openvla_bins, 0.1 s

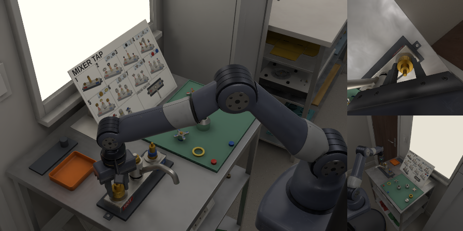R -164 215 1270, -1 75 66, -85 34 -40, 39. Base. Camera 1917, 1 -76 -65

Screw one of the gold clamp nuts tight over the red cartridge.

128 128 128 128 143 141 52 128 128 128
